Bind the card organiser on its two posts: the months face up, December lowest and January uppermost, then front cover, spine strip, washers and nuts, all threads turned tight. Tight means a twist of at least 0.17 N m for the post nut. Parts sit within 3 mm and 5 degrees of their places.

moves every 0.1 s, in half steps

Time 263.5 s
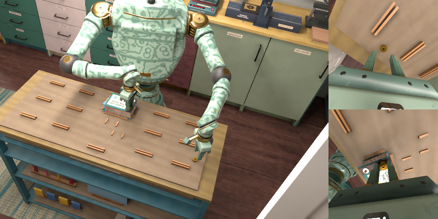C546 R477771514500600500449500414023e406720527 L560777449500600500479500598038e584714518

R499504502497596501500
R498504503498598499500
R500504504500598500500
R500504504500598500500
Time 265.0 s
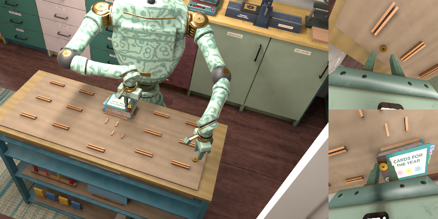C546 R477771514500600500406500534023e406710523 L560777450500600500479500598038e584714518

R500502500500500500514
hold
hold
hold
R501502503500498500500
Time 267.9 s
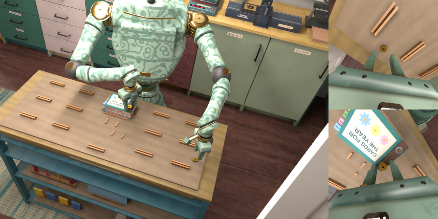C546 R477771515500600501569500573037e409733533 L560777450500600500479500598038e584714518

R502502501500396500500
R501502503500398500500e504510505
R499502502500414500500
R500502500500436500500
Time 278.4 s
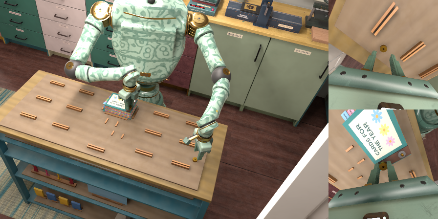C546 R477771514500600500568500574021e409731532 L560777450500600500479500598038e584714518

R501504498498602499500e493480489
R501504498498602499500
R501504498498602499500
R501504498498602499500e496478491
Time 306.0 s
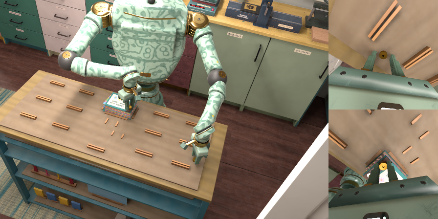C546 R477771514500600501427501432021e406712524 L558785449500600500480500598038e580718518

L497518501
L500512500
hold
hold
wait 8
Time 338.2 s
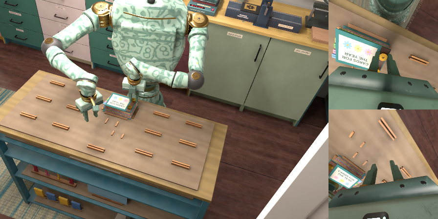C546 R436757480500600500426500432037e387703533 L481772528500600500597500475021e553720515

L503506499502606501500e501524510
L503506499500608500500
L503506499500608500500
L503506499500608500500e501524513
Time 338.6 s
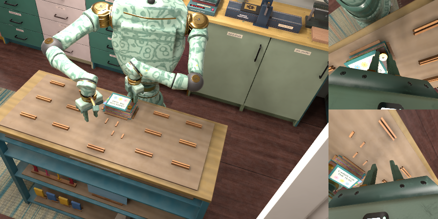C546 R436757480500600500426500432037e387703533 L481772528500600500548500412021e553725517

L503506499500606500500
L503506499502606501500
L503506499502606501500e498526515
L503506499500594500500
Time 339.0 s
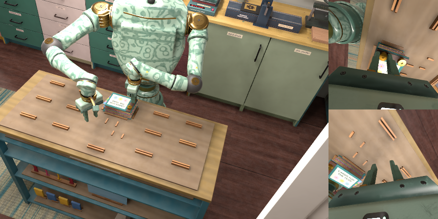C546 R436757480500600500426500432037e387703533 L481771528500600500472499404021e553730520

L502506501501572498500
L502506501501544498500
L502506501502518501500
hold
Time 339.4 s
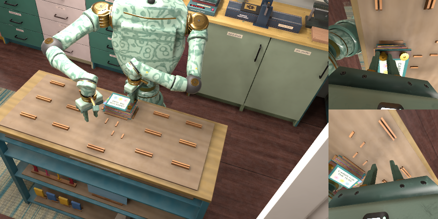C546 R436757480500600500426500432037e387703533 L481771528500600500447499415021e552732521

hold
L500502500500500500500
hold
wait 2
L500502500500500500516
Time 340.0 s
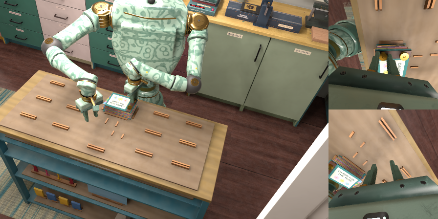C546 R436757480500600500426500432037e387703533 L481771528500600499447499415021e552732521

hold
hold
hold
L502502501500498500500
L502504501500480500500
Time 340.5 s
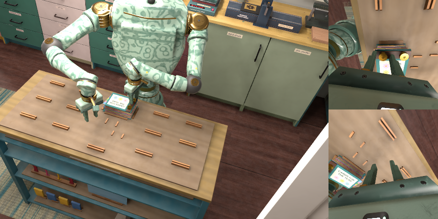C546 R436757480500600500426500432037e387703533 L481772528500600500449500414037e552732521

L502504501500456500500
L502504501500430500500
L501502503500408500500e503478488
L499502502500398500500
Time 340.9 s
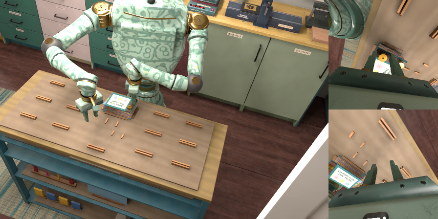C546 R436757480500600500426500432037e387703533 L481772528500600500505500400037e553729519

L499502502500398500500
L499502502500398500500e500474486
L499500502500396500500
L499500502500396500500
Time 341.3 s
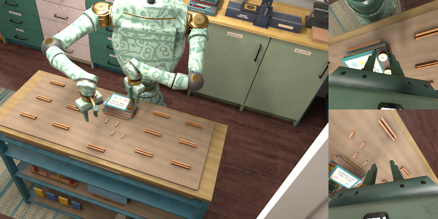C546 R436757480500600500426500432037e387703533 L481772528500600500574500433037e553724516

L500502500500396500500e499476490
L500502500500396500500
L500502500501396498500
L499502502501396498500e496476491
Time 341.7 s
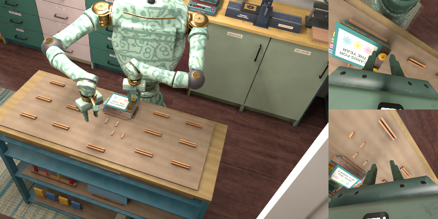C546 R436757480500600500426500432037e387703533 L481772528500600500600500505037e553718514

L499502502500396500500
L500500500498396499500
L500500500498396499500e496474491
L498500499500396500500
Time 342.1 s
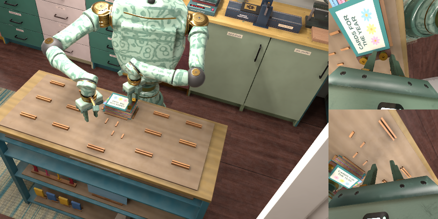C546 R436757480500600500426500432037e387703533 L481772528500600500566500575037e552714513

L500502500500398500500
L500502500500396500500
L500502500500396500500e497478493
L500502500500396500500
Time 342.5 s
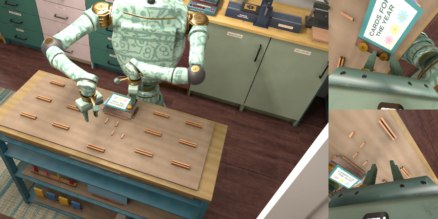C546 R436757480500600500426500432037e387703533 L481772528500600500494500600037e551709511

L500502500500394500500
L500500500500396500500
L502500501501400498500e498478496
L501502503502416501500
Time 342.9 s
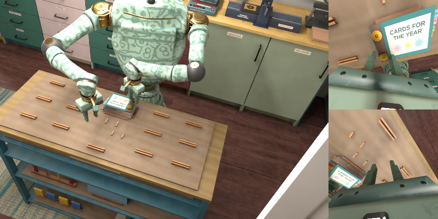C546 R436757480500600500426500432037e387703533 L481772528500600500426500567037e550704510

L501502503500438500500
L500502500500466500500
hold
hold
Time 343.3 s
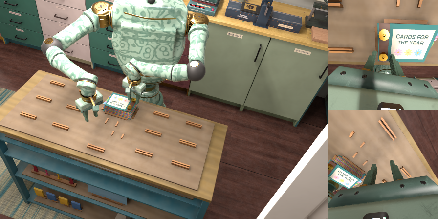C546 R436757480500600500426500432037e387703533 L481772528500600500413500550037e550702510

hold
L500502500500500500478
hold
L499502502
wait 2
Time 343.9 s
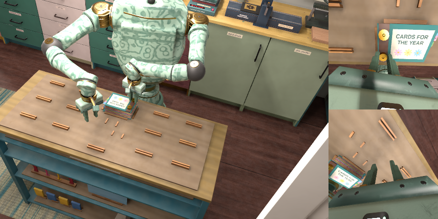C546 R436757480500600500426500432037e387703533 L481772528500600500413500550021e550702510

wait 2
L500502500500500500493
L500502500500500500504
hold
L500502500500510500500
L500502500500532500500
L500502500500556500500
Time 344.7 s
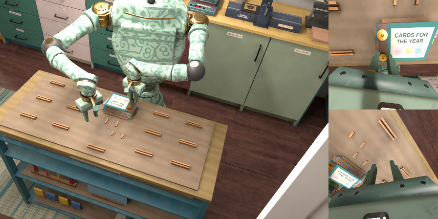C546 R436757480500600500426500432037e387703533 L481772528500600500416500555021e550703510

L500502500500582500500
L502502501500598500500
L502502501500604500500e507524504
L502502501500604500500
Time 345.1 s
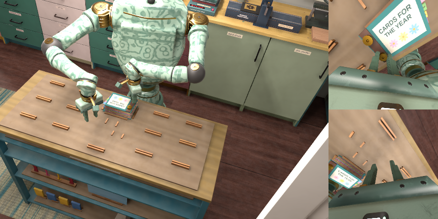C546 R436757480500600500426500432037e387703533 L480772528500600500475500597021e551707511

L502502501500606500500
L502502501500592500500
L503502499500562500500
L503502499500542500500
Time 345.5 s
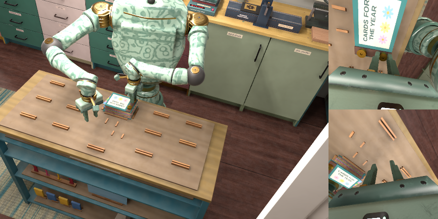C546 R436757480500600500426500432037e387703533 L480772528500600500538500592021e551711512

L501502498500536500500
L501502498500536500500
L501504498500536500500e503510502
L501504498500536500500
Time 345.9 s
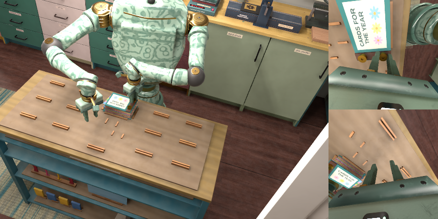C546 R436757480500600500426500432037e387703533 L480772528500600500559500581021e552713512

L503504499500534500500
L503504499500534500500
L501504498500536500500
L501504498500536500500
